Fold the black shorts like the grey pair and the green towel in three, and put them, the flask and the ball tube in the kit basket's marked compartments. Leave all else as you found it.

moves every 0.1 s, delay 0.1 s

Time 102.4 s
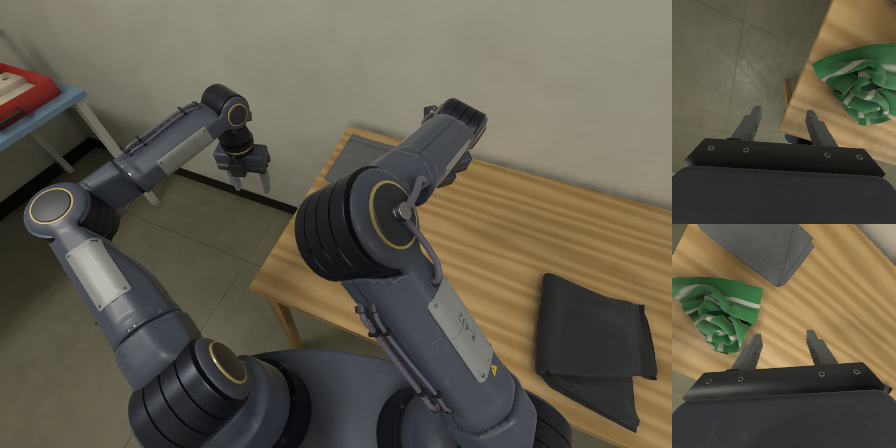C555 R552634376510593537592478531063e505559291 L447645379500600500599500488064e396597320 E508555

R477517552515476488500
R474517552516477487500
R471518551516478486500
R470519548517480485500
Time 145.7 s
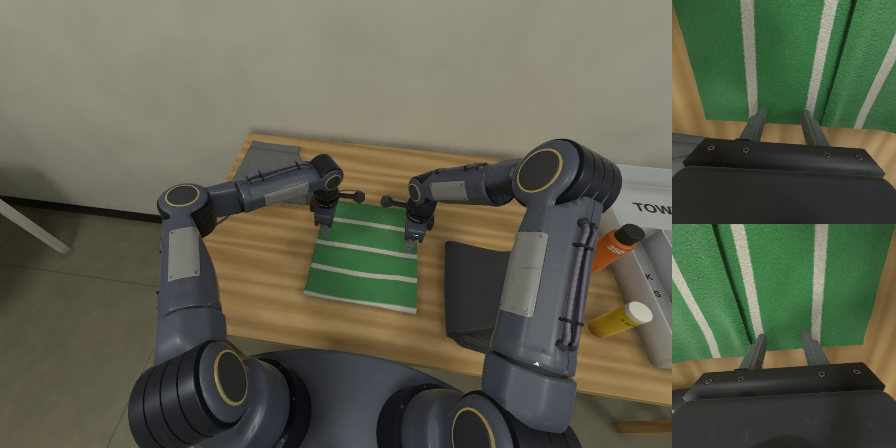C555 R553690371499600498518502598050e575577321 L494690382500600498482498402050e430620341 E508555

R505497526499500500500 L505498526
R505498524 L505498525499500501500
R504498523499500500500 L505498525499500501500
R504498521499500500500 L504497522
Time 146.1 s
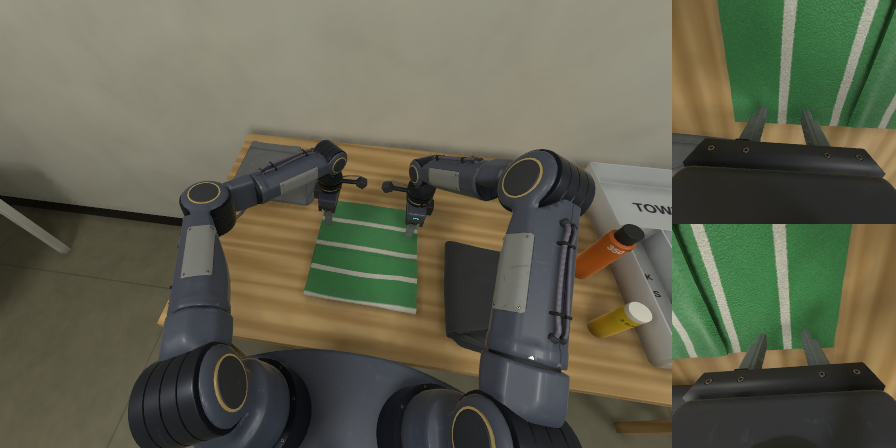C555 R555689382499600496518504598050e574584324 L496689393499600495482495402050e441620343 E508555

R504498520499500500500 L503498519499500500500
R503498518499500500500 L503498517
R503498515 L504498516
R502498514499500500500 L503498515500500500500
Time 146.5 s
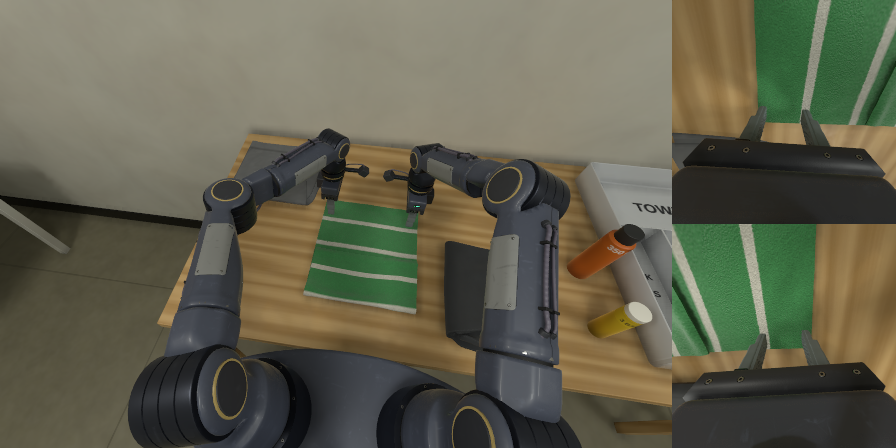C555 R556689390499600494518506598050e571592327 L497689401499600494482494402050e450620344 E508555

R503498513 L503498513
L501498507
L500499501500500501500
R500499499
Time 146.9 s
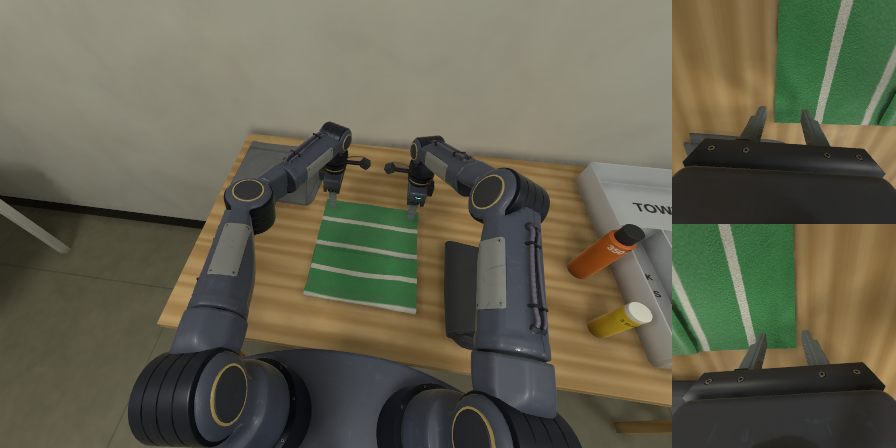C556 R557688394499600493518507598050e569596328 L498689406499600493482493402050e457620344 E508555

R500499499 L500499499500500500500
L500499499
hold
R500499499
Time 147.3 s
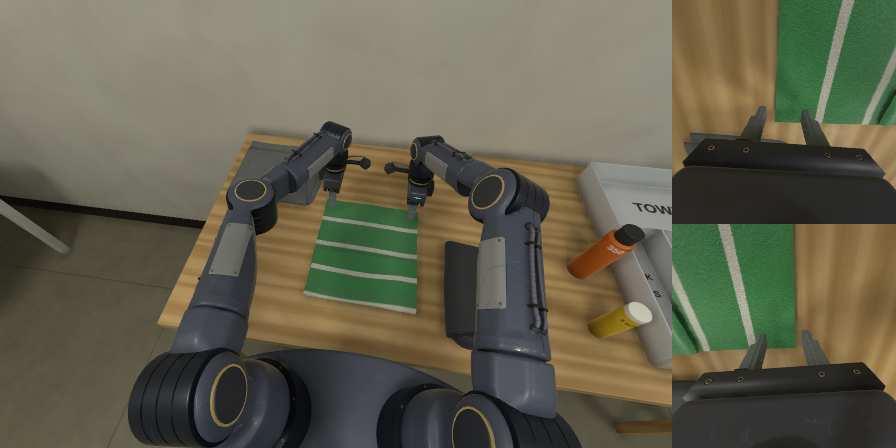C555 R557688395499600493518507598050e570596328 L498689406499600493482493402050e458620344 E508555

R500501501 L500501499
R500503502 L500502500
R500504502500500501500 L500503500
R501503502 L499503500
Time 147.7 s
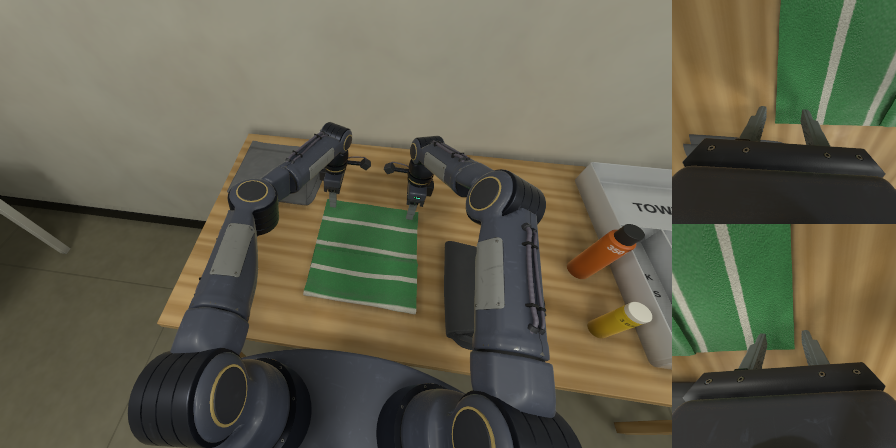C555 R557690396499600493518507598050e569598329 L498690407499600493482493402050e459621344 E508555

R501504501 L499504500
R500504501 L500504500
R500505500 L500504499
R500504500 L500504498
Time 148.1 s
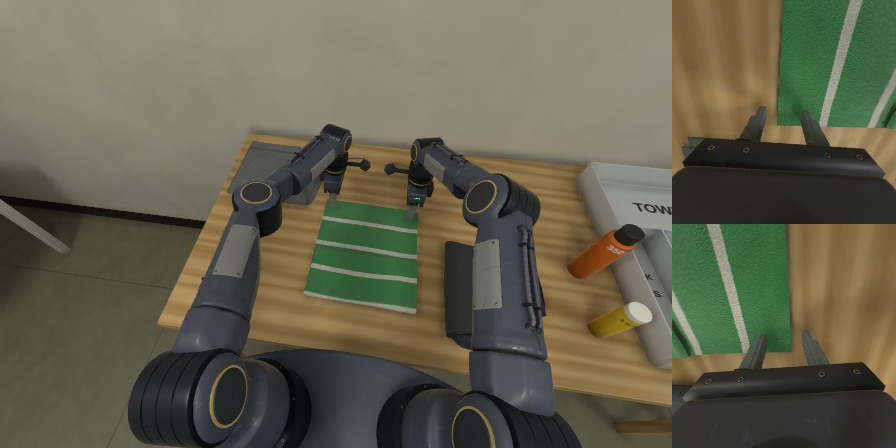C555 R557692396498600493518507598050e569601329 L498692407499600493482493402050e460622344 E508555

R500504499 L499504498
R500504499 L499505499
R500505498 L499504499
R500505499 L500504498
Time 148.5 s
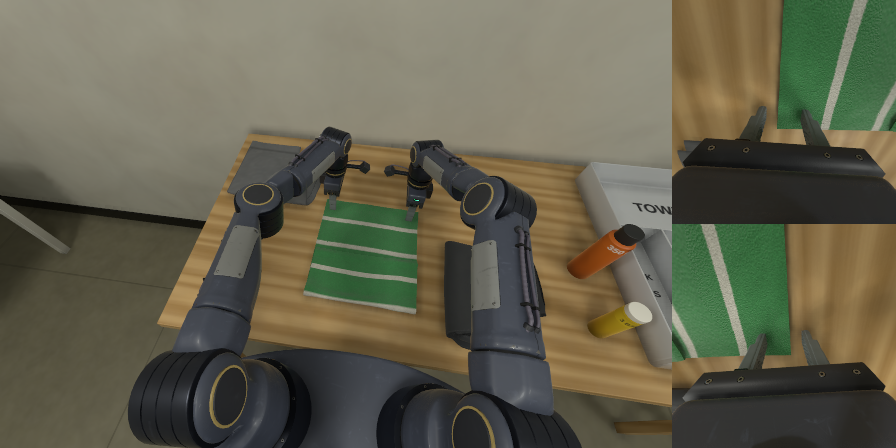C555 R557694397498600493518507598050e568602329 L498694407499600493482493402050e461623344 E508555

R499505499 L500505498
R500499499 L500499498
hold
hold
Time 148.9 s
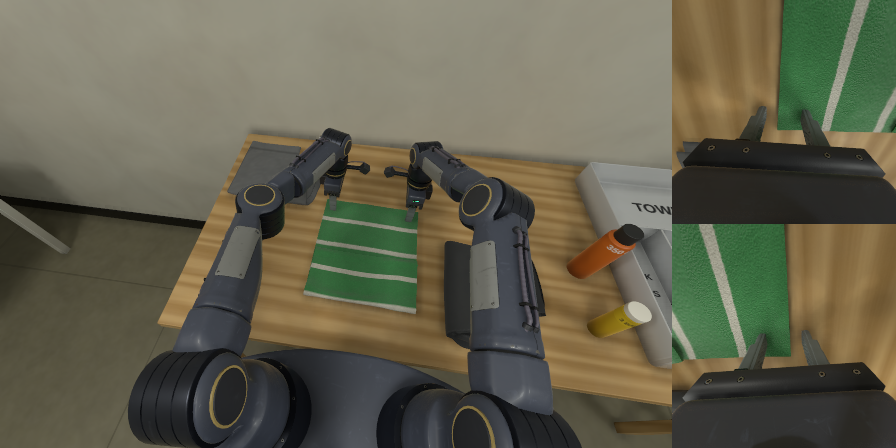C555 R557694397499600493518507598050e568603330 L498694408499600493482493402050e461623344 E508555

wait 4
R499500498
L499500498
R499501498 L499501498
R500501498500500500494 L499501498500500500494
R499501497 L499501497
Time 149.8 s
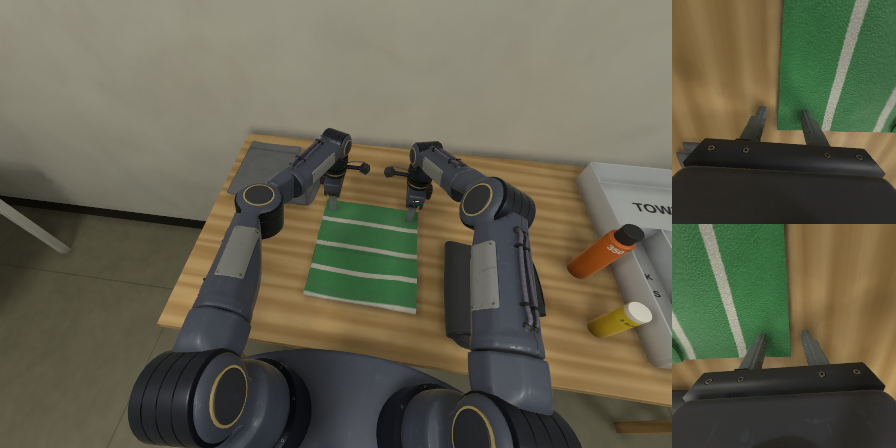C555 R557694397499600494518506598050e568603330 L498694407499600493482493402050e461623344 E508555

R499501495499500500488 L499501495500500500488
R499501494498500501500 L499501494499500500500
R499501493498500501482 L498501493498500500484
R499501494498500500500 L499501494
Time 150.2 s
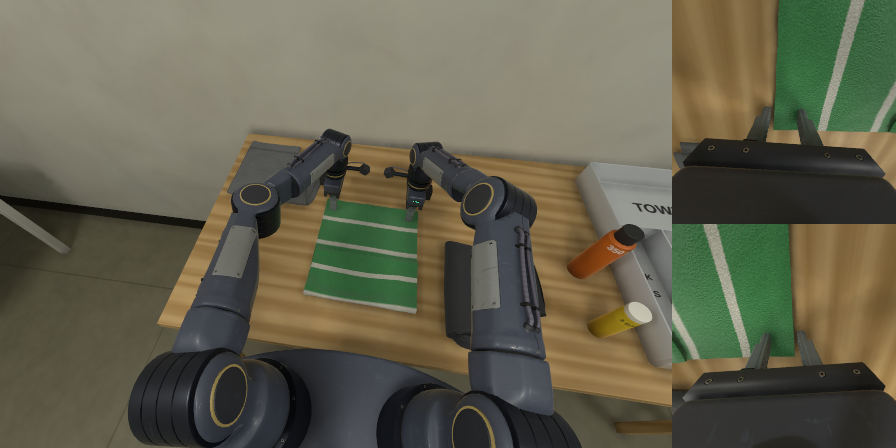C555 R557694395498600492518508598031e569602329 L498694406499600492482492402032e459623344 E508555

R499501495498500500494 L499501495498500501494
R499501494498500500500 L499501494498500501500
R499501494497500501494 L499501495498500501494
R499501494497500501500 L498501494497500500500
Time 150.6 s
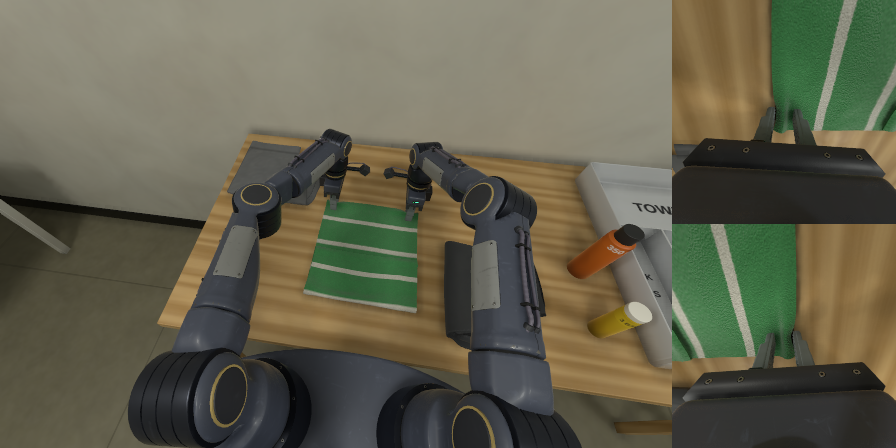C555 R557694394498599489518511598019e568602330 L498694405498599490482490402019e460623344 E508555

R499501495497500501494 L498500494496500501493
R499501494496500501500 L498501494496500501500
R499501494495500501495 L499501495496500501496
R499501494 L499501495
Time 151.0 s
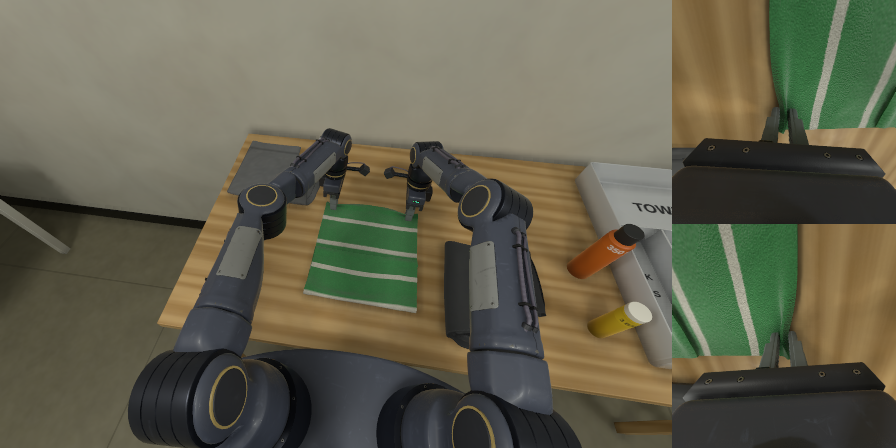C555 R557694393496599484518516597008e568605330 L497694403497599484482484403009e464623343 E508555

R499501495 L499501495
L499501495
hold
hold
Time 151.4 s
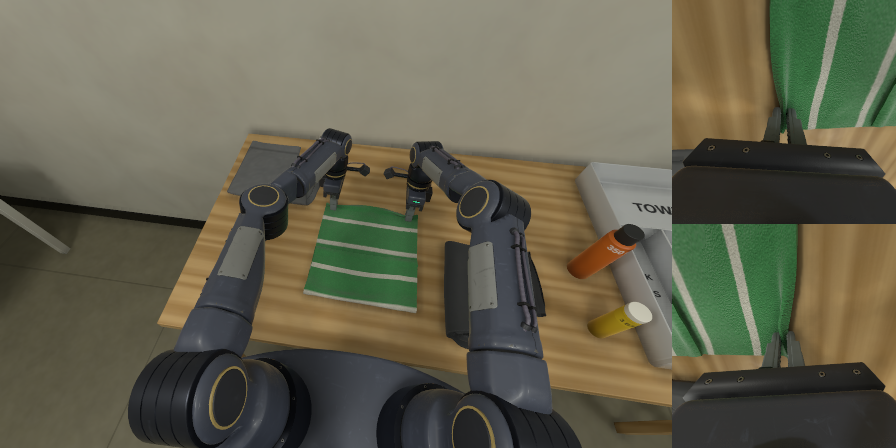C555 R556694392496599484517517597008e568605330 L497694402497599484482483403009e463623343 E508555

hold
hold
R500502497
hold
R500501497 L499502498
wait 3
R500502498 L499501498
hold
hold
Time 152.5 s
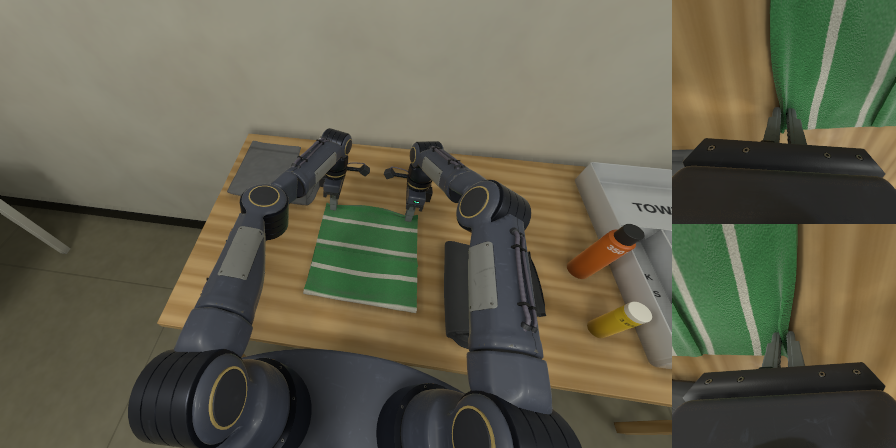C555 R556694392496599483517517597008e568605330 L497694403497599483482483403009e463623343 E508555

L499502498
R500501498
hold
hold
L499501498
R500502498
hold
R500501498
L499502498
hold
hold
R500502498 L499501498
hold
hold
R500501498 L499502498
hold
hold
L499501498
R500502498
hold
L499502498
R500501498
hold
hold
L499501498
R500502498
hold
R500501498
L499502498
hold
hold
R500502498 L499501498
hold
hold
R500501498 L499502498
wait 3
R500502498 L499501498
hold
hold
R500497496 L499497496
R499493494501500499500 L499493494501500500500
R499489494 L498489494
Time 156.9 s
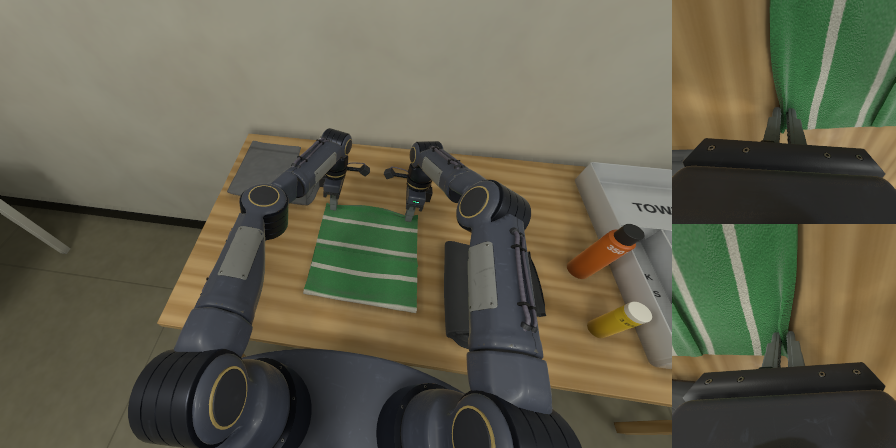C555 R556694391496598483517517597008e568604330 L497694402497599483482483403009e462623343 E508555

R498488494502501499495 L498488494502500500495
R499489493 L499488493
R499488493501500500500 L498488493501500499500
R499488493501500500500 L499488492501500499500
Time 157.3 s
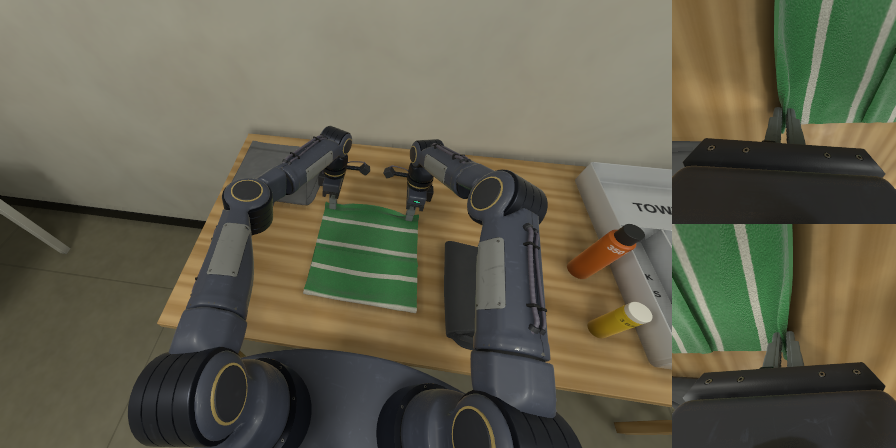C555 R556689389497599485518515597006e570595328 L497689400497599486482485403005e453619344 E508555

R498488492502500500500 L498488491
R498488490502500499500 L499488490502500500500
R499488489 L498488490
R498488489501500500500 L498487489502500499500
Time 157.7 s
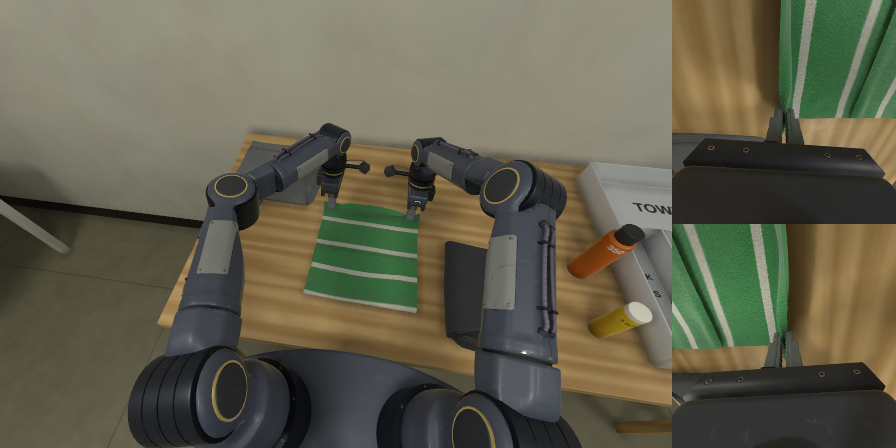C555 R555685386498599487518513597005e572589326 L496685397497599487482487402005e448616344 E508555

R498487489502500500500 L498487488
R497486488 L498487488502500499500e485497498
R498486486502500500500 L497487487e485496498
R498487485502500500500 L497486486502500500500e485493497
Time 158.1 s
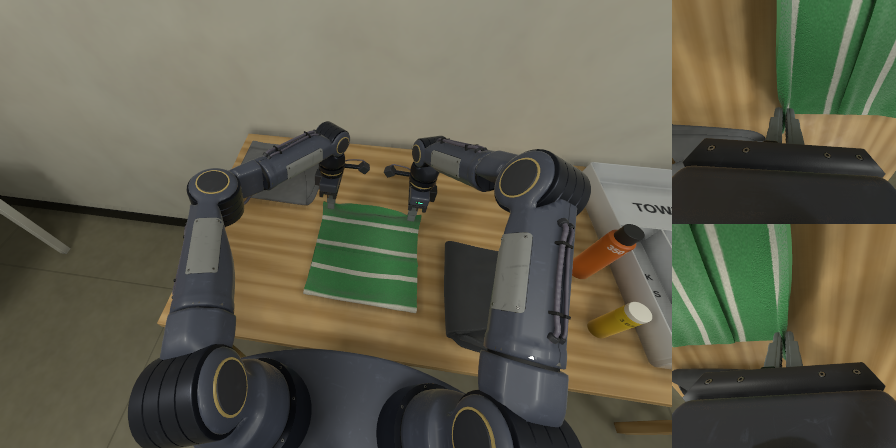C555 R554679381498599490518511598005e574579322 L496679392499600490482490402005e439613343 E508555

R498487485502500499500 L497486485502500500500
R497486484502500499500 L497486484502500500500
R496485484 L497486483502500499500
R496484483502500500500 L497485482502500499500
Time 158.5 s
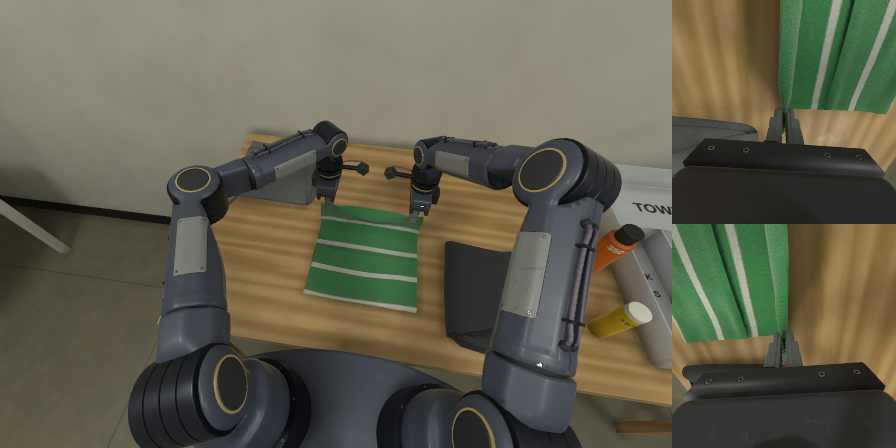C555 R553674375499600493518507598005e575570317 L494674386499600493482493402005e432608342 E508555

R497484482502500500500 L497484482502500500500
R497484480502500500500 L497483481502500500500
R497484480502500499500 L496484480502500500500e487491495
R496486480502500499500 L496486480502500499500e487494495
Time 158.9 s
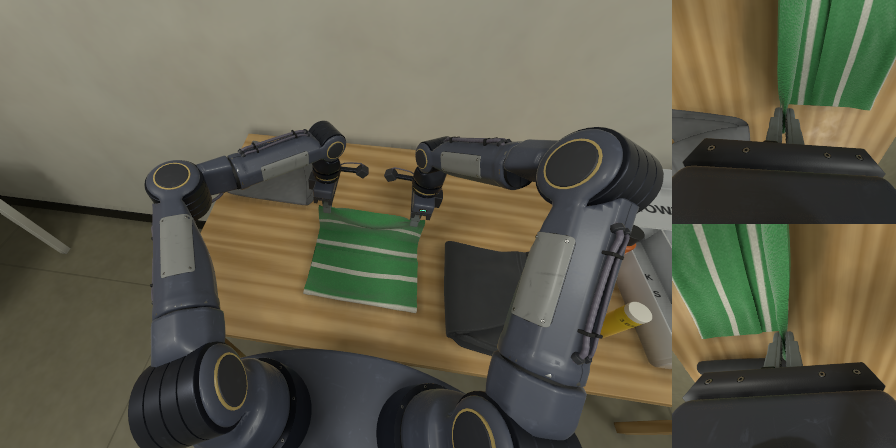C555 R552667368499600495518505598005e576561310 L493667378499600496482496402005e426603339 E508555

R496488480502500500500 L496488480502500499500e486493494
R496491480502500500500 L497492479502500500500e489494495
R496495480502500500500 L497495479502500500500
R496500480 L497500480
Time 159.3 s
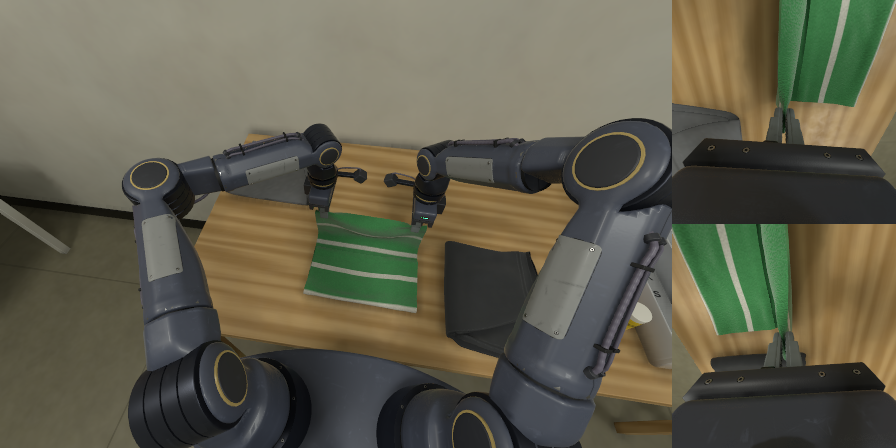C555 R550663360500600499518501598005e577555304 L492663370500600499482499402005e421600337 E508555

R497504479 L496504480
R497508479 L496508480
R497511480 L496510480
R496512481 L496512481e491508497
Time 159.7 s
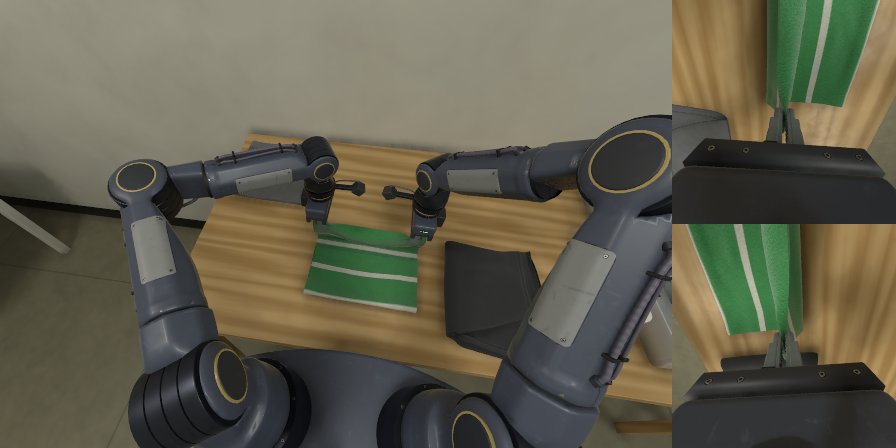C555 R549666351500600499518501598005e577553302 L490665362500600500482500402005e417600335 E508555

R496512482 L497513481
R497513483 L497514482
R498513484 L498513484
R498512485 L498512485
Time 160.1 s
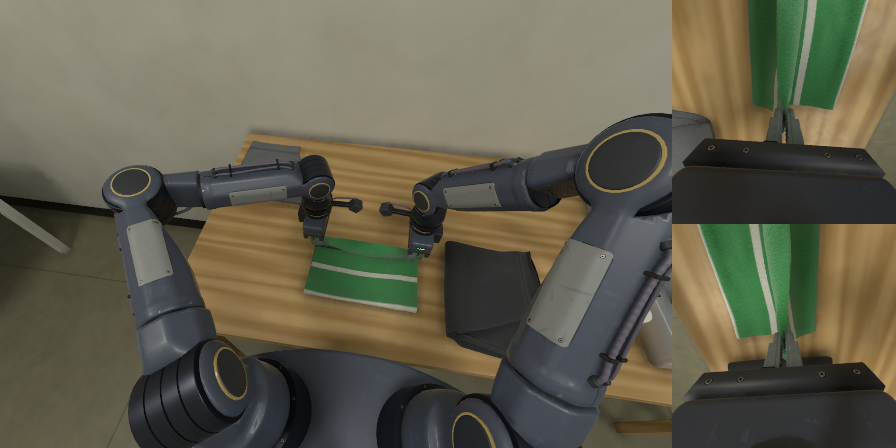C555 R548671344500600499519501598005e575553303 L489671355500600500482500402005e414603334 E508555

R498511486500499500500 L497511486499500500500
R498511487499499500500 L498511487
R498511488498500500500 L498511488498500500500e499509500
R498511489 L498511489e499511500
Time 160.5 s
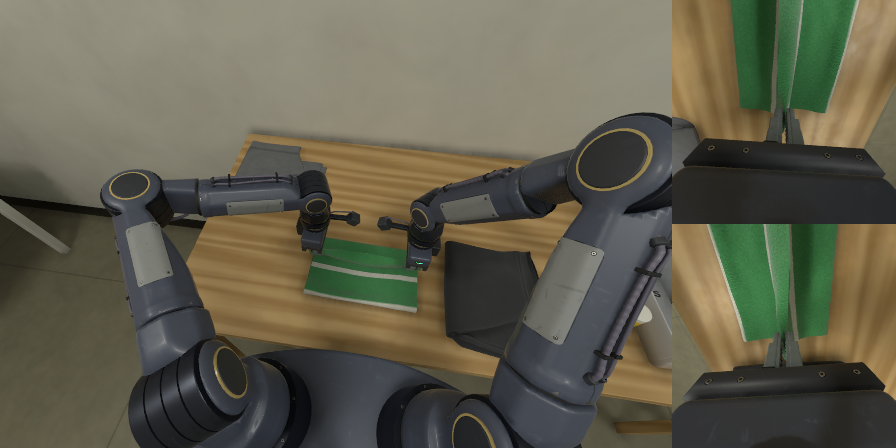C555 R547675340500600498518502598005e574553304 L488676350500600499482499402005e413604334 E508555

R498511490499500500500 L498511489498499501500
R499511490499500500500 L499510490
R499510490499500501500 L499510491499500500500
R499510491499500501500 L499510491499500500500
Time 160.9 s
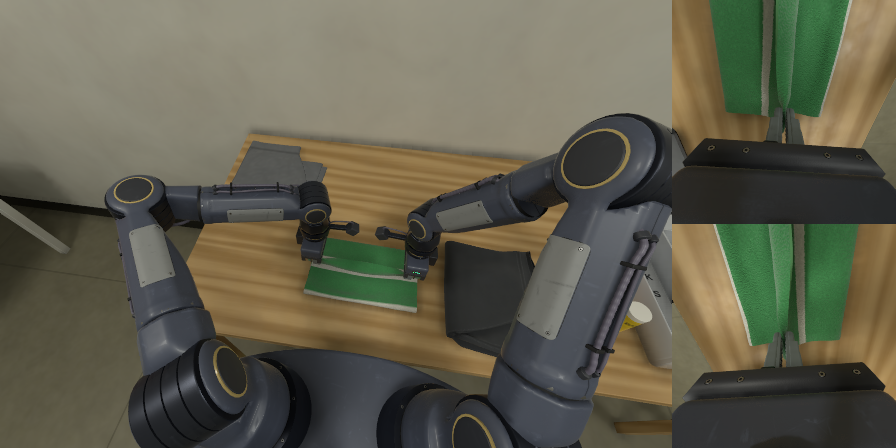C555 R546681335500600496518504598005e573556306 L488681346499600496483496402005e412608334 E508555

R499510492499500500500 L499510491499500500500
R499510493499500500500 L499510492499500500500
R499509493499500500500 L499510493499500500500
R499509493499500500500 L499509493499500500500
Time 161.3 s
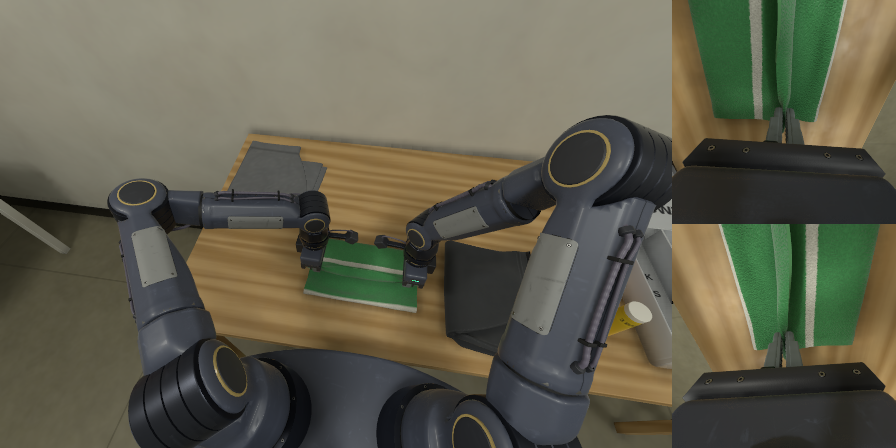C555 R546685332499600494518506598005e572558309 L487685342499600494483494402005e412610334 E508555

R499509493499500500500 L499508493e500509500
L499505496499500500500
R500501498
hold
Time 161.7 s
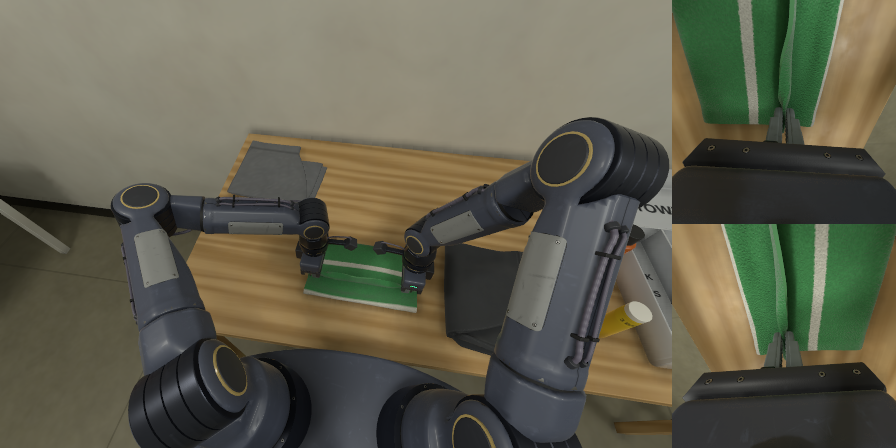C555 R545688330499600493518507598005e571559310 L487688341499600493483493402005e412613334 E508555

hold
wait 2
R500500500
L501499500
hold
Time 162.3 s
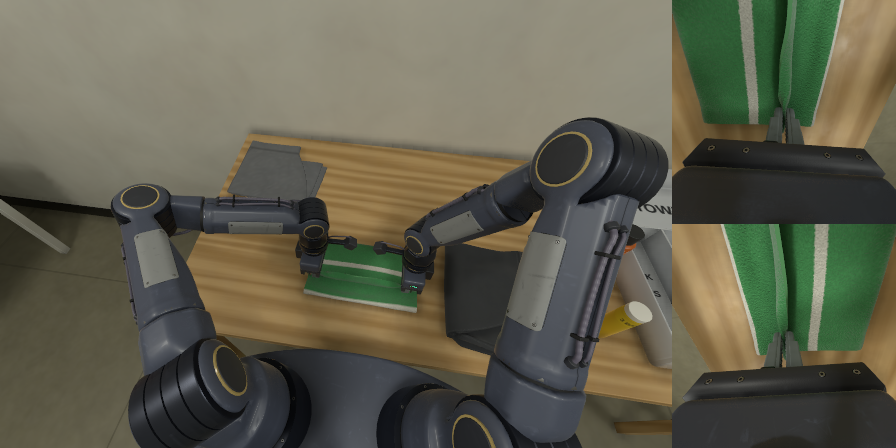C555 R545688331499600493518507598005e571559311 L487688341499600493483493402005e412613334 E508555

hold
L500500499
hold
R500500497 L500500497
R499500495499499501500 L499500495
R499500494 L499500494500500501500
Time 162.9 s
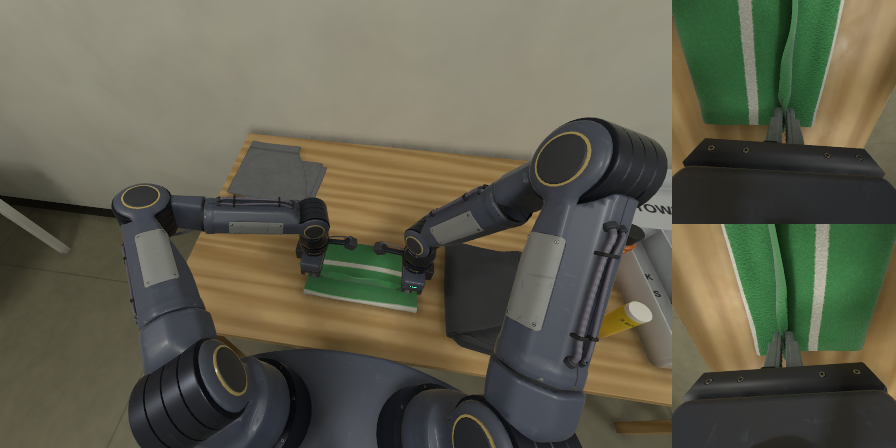C555 R545689330499600492517508598005e571559311 L487688340499600493483493402005e412613334 E508555

R500500494 L499500494
R500500494499500500500 L500500493
R500500495 L499500494499500500500
R500500496
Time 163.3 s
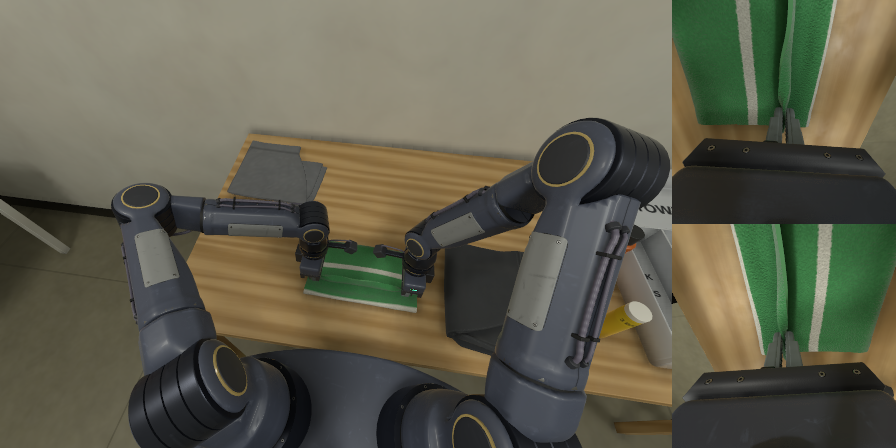C555 R545689328498600491517509598005e571559311 L486689338498600493483492402005e412612334 E508555

hold
R500499499
hold
R500499499500500500540 L500499499500500500540
R500499499500500500540 L500499499500500500540
R500499499500500500540 L500499499500500500540
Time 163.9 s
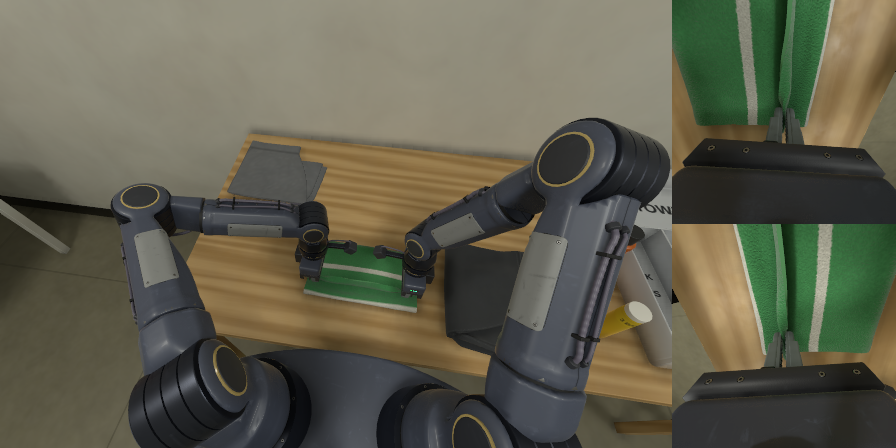C555 R545689327498600491517509598005e571559310 L486689338498600491483491402005e412612334 E508555

R500500499500500500540 L500500499500500500540
R501500499501500500530 L501500499500500500540
L501499499500500500535
R500499499 L500499498
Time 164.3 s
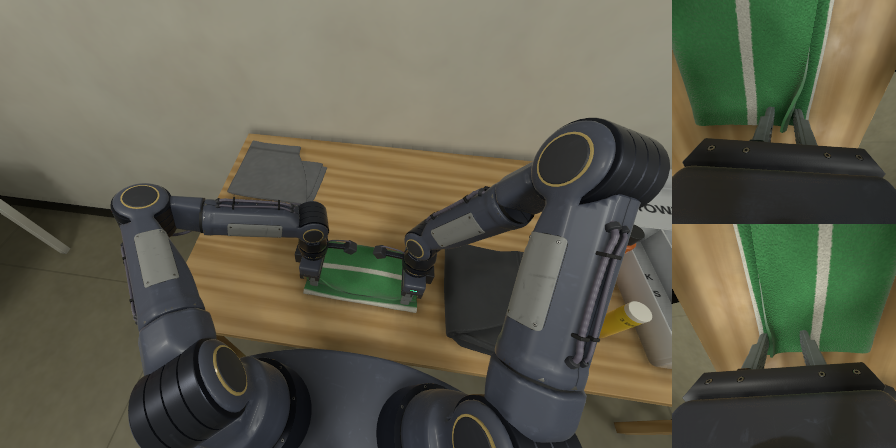C555 R545689327498600491517509598045e571559310 L486689338498600491483491402042e412612334 E508555

hold
R500499499
hold
hold
R499499496 L500499496
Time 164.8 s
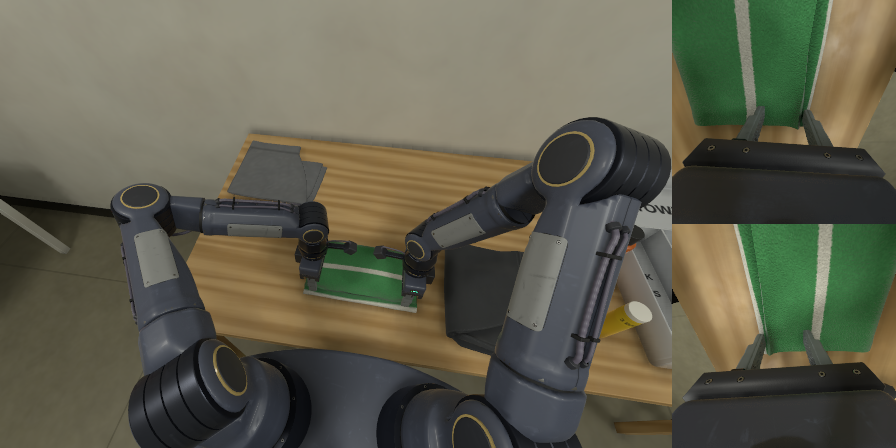C555 R545689327498600492517509598055e571559310 L486689337498600491483491402055e412612334 E508555

R499500493 L500499493
R499500491 L499500491
R499500490 L498500490e497502499
R498499488 L498500489e497502499
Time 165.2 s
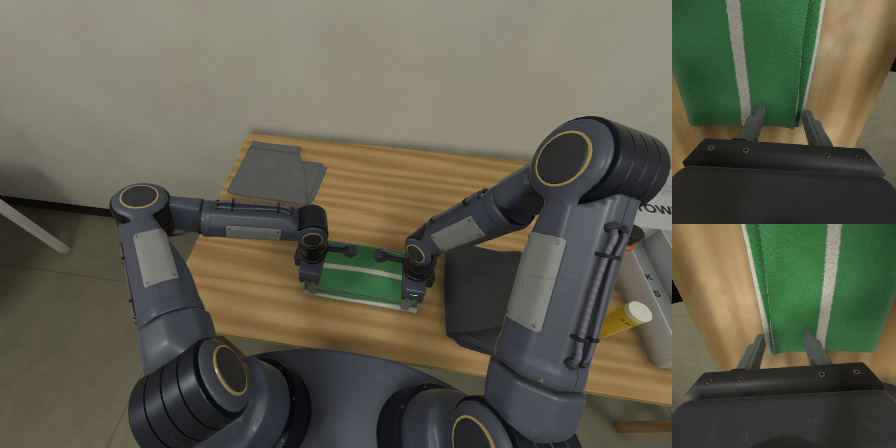C555 R545689324498600492517509598055e570558310 L486689334498600491483491402055e411612333 E508555

R498500487 L498499487e497501499
R497500486 L498499486e497501499
R497500486 L498500486e497501499
R498500485 L498500486e497501499
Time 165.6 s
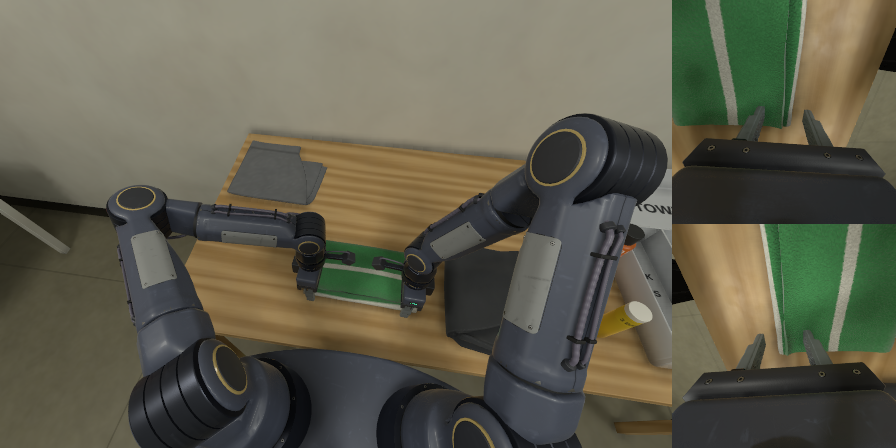C555 R544689319498600492517508598055e567556309 L485689329498600491483491402055e410612333 E508555

R498500486 L498500487e496501499
R498500487 L498500488
R498500489 L498500489
R499500491 L498500490
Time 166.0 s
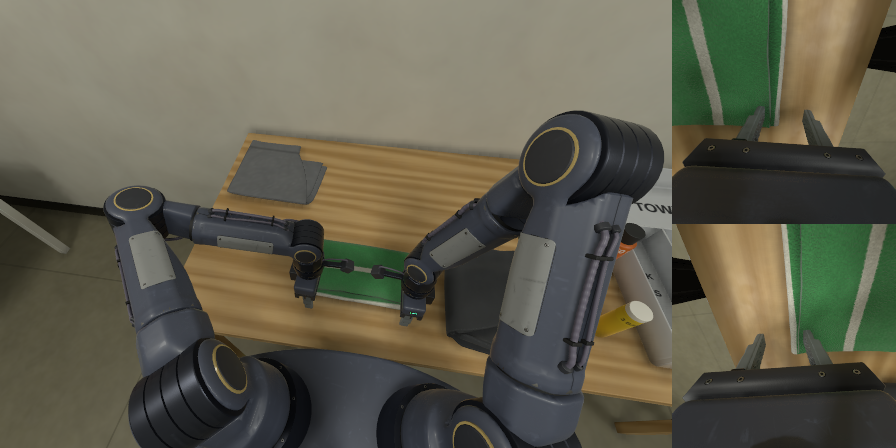C555 R543688314498600492517508598055e564555308 L484688325498600491483491402055e409612332 E508555

R499500492 L499500492
R499500494 L500499495
hold
R500499499 L500499499
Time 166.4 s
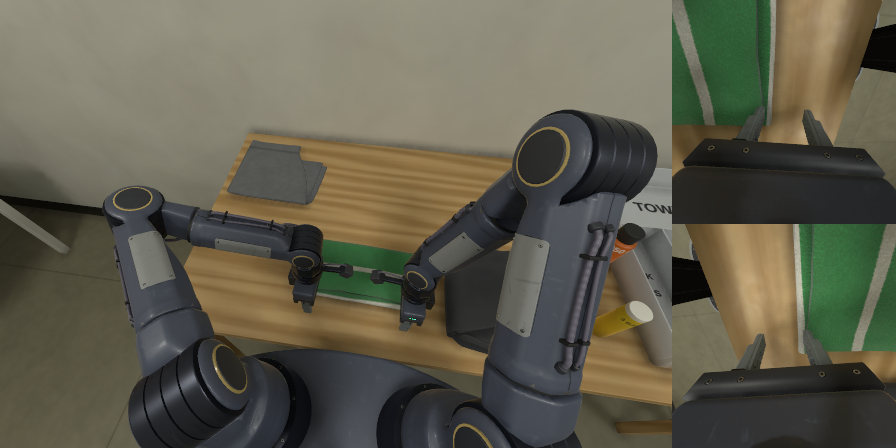C555 R542689312498600492517508598055e562555308 L484688323498600491483491402055e409612332 E508555

hold
R500498500500500500511 L500498499501500500511
R500490500502500500500 L500490500503499500500
R501481501504501500500 L501481501504497499500e498489498
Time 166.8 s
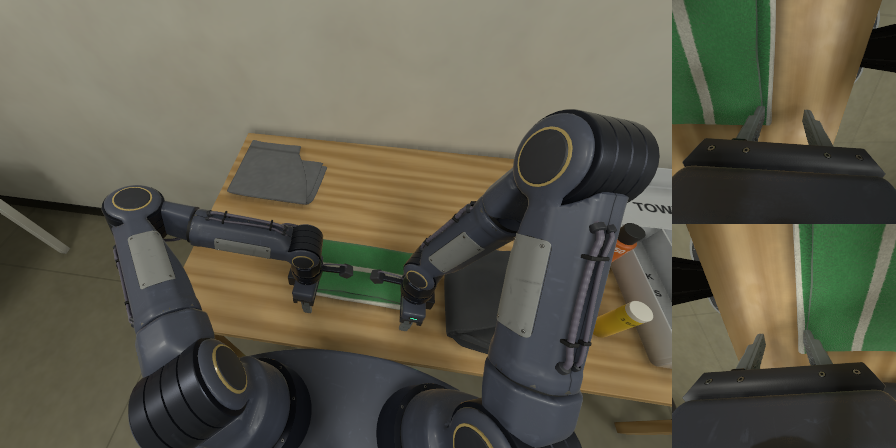C555 R542687312498600492517508598055e563553307 L484687323499600493483493402055e409611332 E508555

R501477501505501499500 L501477501505496499500e495488497
R501478502505501499500e501481481 L501478502505496499500
R501482502504503499500 L501482503504494500500
R500485503502507500500 L502484505502492500500
